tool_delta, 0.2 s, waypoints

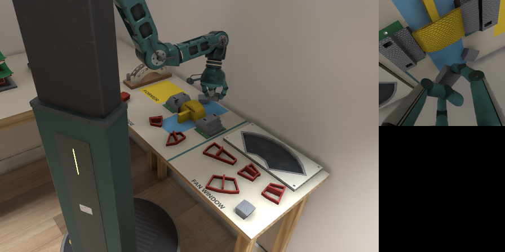R 137 664 1099, 12 96 27, 25 -29 93, 46, tips 0 30 107, 28 16 157, -28 16 158. Base. Camera 759, 4 60 80, 100 -6 0

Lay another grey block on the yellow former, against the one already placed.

R522498489508505467485t500500500i486492496m513492496 B500500500
